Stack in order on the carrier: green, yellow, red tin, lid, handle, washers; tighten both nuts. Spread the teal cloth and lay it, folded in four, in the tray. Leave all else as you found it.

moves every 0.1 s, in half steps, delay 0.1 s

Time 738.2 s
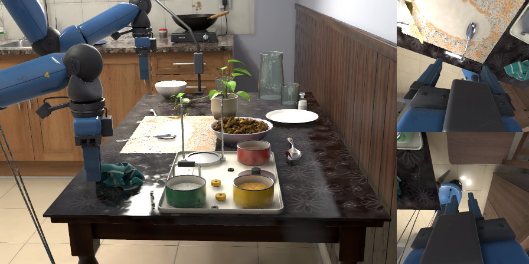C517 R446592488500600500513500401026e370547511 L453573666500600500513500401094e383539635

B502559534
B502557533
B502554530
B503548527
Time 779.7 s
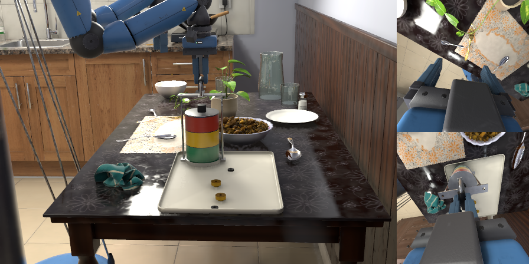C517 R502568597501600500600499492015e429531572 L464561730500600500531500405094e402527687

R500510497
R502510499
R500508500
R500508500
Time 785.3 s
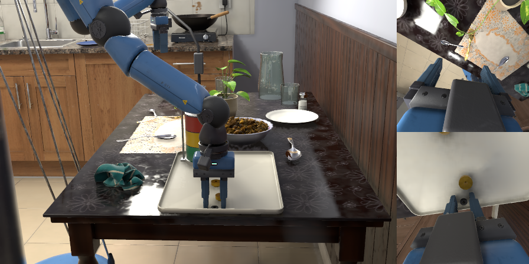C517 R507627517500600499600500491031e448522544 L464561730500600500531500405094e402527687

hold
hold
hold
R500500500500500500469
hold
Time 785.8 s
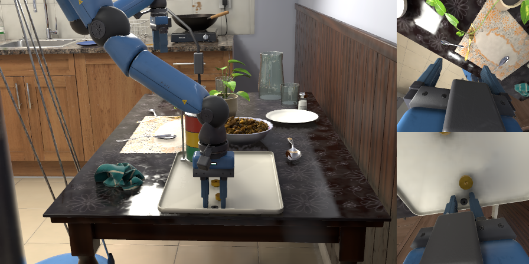C517 R507627517500600499600500491031e448522544 L464561730500600500532500405094e401527687

hold
hold
hold
hold
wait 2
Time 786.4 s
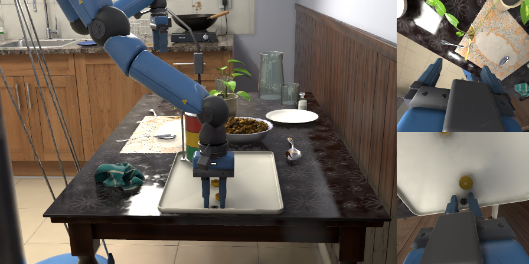C517 R507627517500600499600500491020e448522544 L464561730500600500531500405094e401527687

hold
hold
R500486503
R498460510
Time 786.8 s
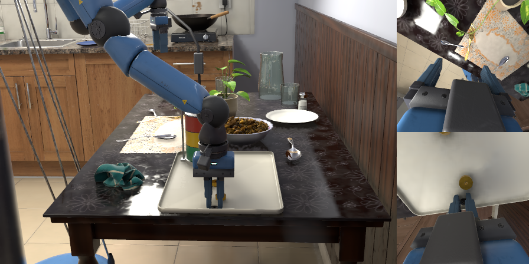C517 R507627517500600499600500491016e448522544 L464561730500600500532500405094e402527687

R491442530
R483436558
R479436579
R478438587
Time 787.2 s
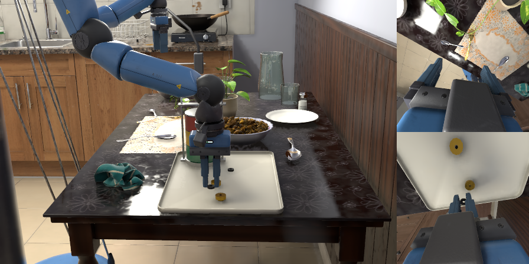C517 R505615526500600499600500491016e436529551 L464561730500600500531500405094e402527687

R478440587
R480442586
R478442587
R477442589
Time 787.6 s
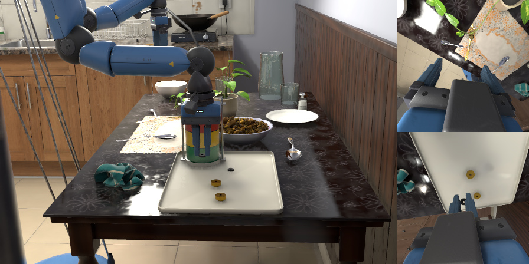C517 R501601545500600499600500491016e424533560 L464561730500600500532500405094e402527687

R477442589
R477442589503500500500
R477442589
R477444589
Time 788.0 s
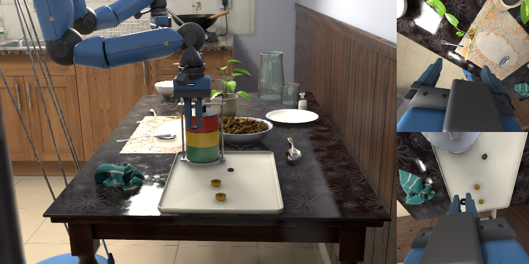C517 R495588564500600499600499491016e416534563 L464561730500600500531500405094e402527687

R478448590
R478454593
R479462597
R481474600
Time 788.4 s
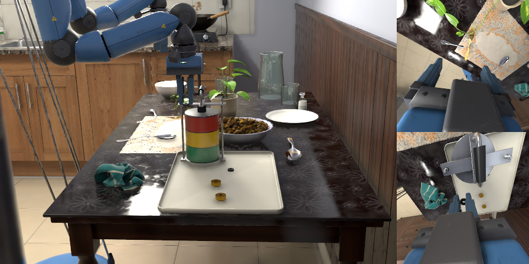C517 R491578583501600499600499491016e414535565 L464561730500600500531500405094e402527687

R485488592
R490498573
R495502548503500500500
R498502523
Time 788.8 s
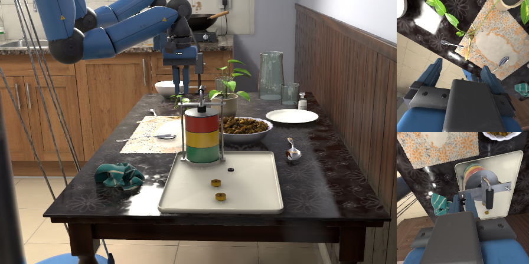C517 R488575601500600499600500491016e416534569 L464561730500600500531500405094e402527687

hold
hold
hold
R499500498
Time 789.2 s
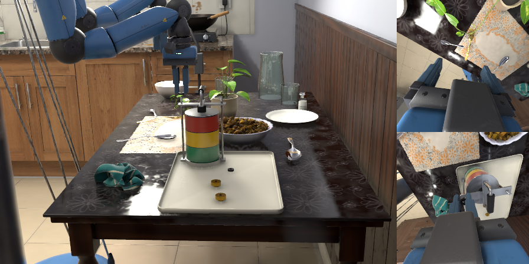C517 R487576602500600500600500491016e417534569 L464561730500600500531500405094e402527687

R499504496
R499506493
R500506490
R500506490
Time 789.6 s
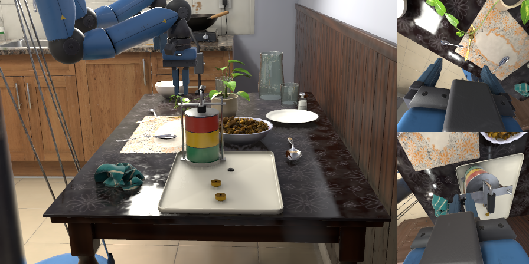C517 R487577601500600500600500491016e416534569 L464561730500600500532500405094e401527687

R501506494
R499508498
R500510500
R500510500
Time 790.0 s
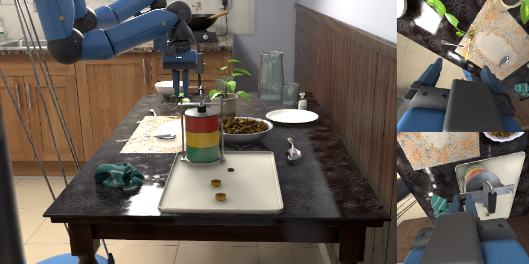C517 R487578600500600500600500491016e416534568 L464561730500600500531500405094e402527687

R500510500
R499510498
R499510498
R500508500
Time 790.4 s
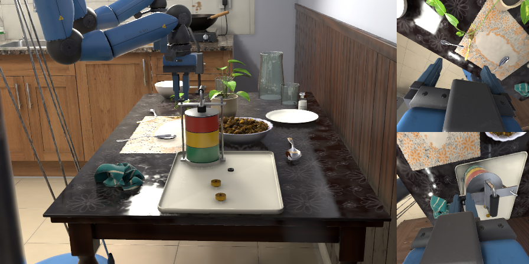C517 R487581600500600500600500491016e415534568 L464561730500600500531500405094e402527687

R500508500
R500508500
hold
hold
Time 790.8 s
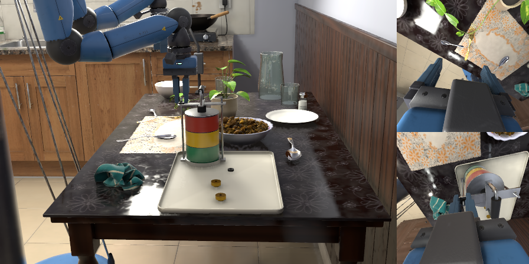C517 R487583600500600500600500491016e415535568 L464561730500600500531500405094e402527687

hold
R500498500500500500515
hold
hold
hold
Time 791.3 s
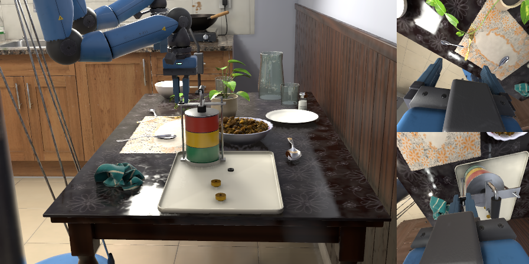C517 R487582600500600500600500491016e415535568 L464561730500600500531500405094e402527687

hold
hold
R500492497
R500472490
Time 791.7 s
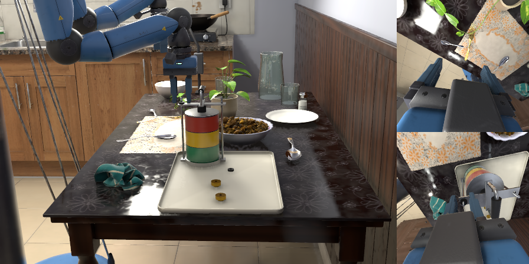C517 R487582600500600500600500491031e415535568 L464561730500600500531500405094e402527687

R500472472
R500498443
R505522421
R512532413
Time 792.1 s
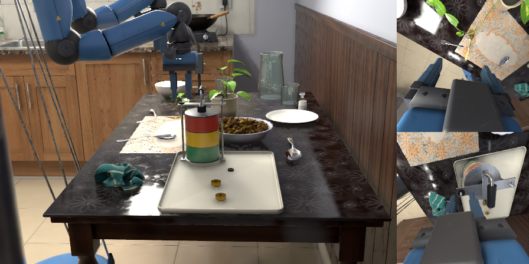C517 R488579594500600500600500491031e414535567 L464562730500600500531500405094e402527687

R524534416
R544538425
R562542439
R572546459
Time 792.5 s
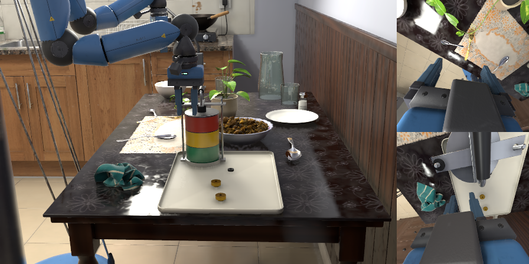C517 R493587576500600501600500491031e415535565 L464561730500600500531500405094e401527687

R575552478497498500500
R573560497
R567564512
R562566522
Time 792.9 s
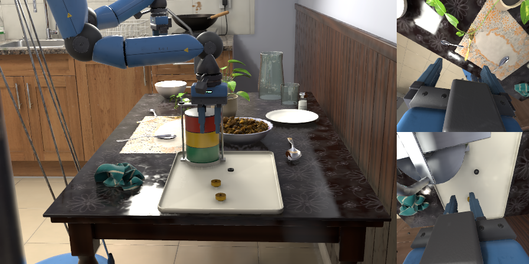C517 R509599570499600500600501492031e430532565 L464561730500600500532500405094e401527687

R552558525
R537544524
R522528518
R509510508
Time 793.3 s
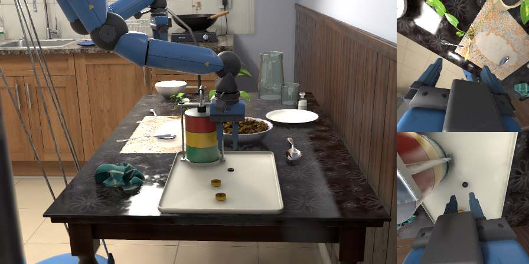C517 R520611575499600500600501492031e445526567 L464561730500600500531500405094e401527687

hold
R500498500
hold
R500504500 L500502500
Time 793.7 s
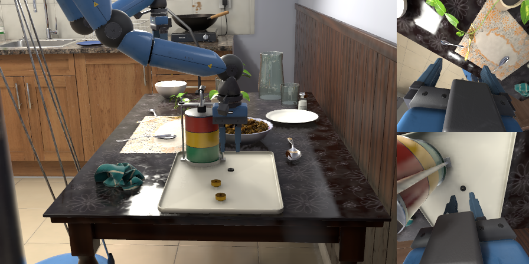C517 R521613576500600500600500492031e447525568 L464561730500600500531500405094e401527687

R500514500e500514500 L500514500e500514500
R500524500e500528500 L500526500e500528500
R500524500e497530500 L500526500e500530500
R501514502e500518500 L500512500e501516502
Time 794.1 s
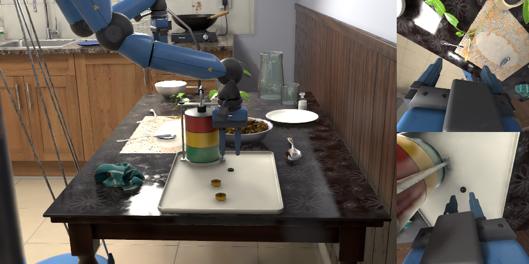C517 R521616576500600500600500492031e447527568 L464565730500600500531500405094e401530687

hold
hold
hold
hold
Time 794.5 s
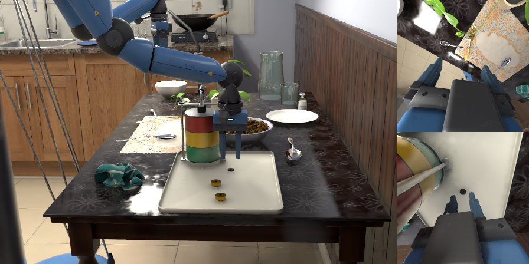C517 R521618576500600500600500492031e447530568 L464566730500600500531500405094e402532687

R499520498
R497540500
R500544500502500499500
R500536500
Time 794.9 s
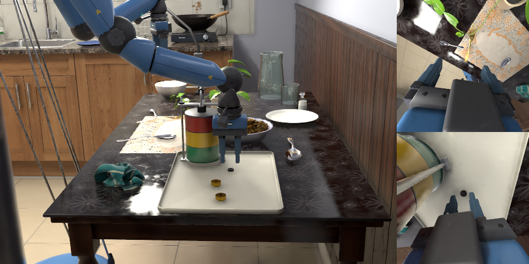C517 R521622576500600500600500492031e450528568 L464566730500600500532500405094e401532687

R500520500 L500500500
hold
hold
hold
